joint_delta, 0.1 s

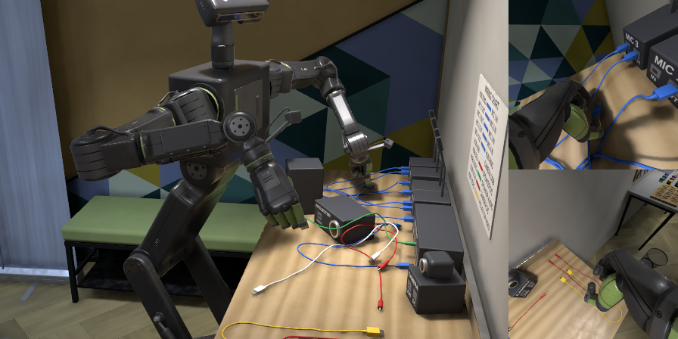R joints 119 95 -108 125 -109 72 -83, 424 -391 289, 28 46 -84, 60 -77 -22, 8, tips 18 31 106, 18 64 108, 6 44 74, -10 40 66, -21 39 60. L joints 81 80 -126 111 -140 80 -14, 306 525 17, 20 9 -98, 34 -94 -1, 17, tips 17 -25 106, 17 -69 107, 6 -43 74, -10 -41 66, -21 -39 60. Torso joints 464. Base. Camera 823 -1386 794, -43 84 -35, 89 45 0

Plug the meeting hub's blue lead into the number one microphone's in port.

R500500500500500500500499t500500500i500500500m500500500r500500500l501500499 L522530514531527534451501t500500500i500500500m500500500l500500500 B500500500
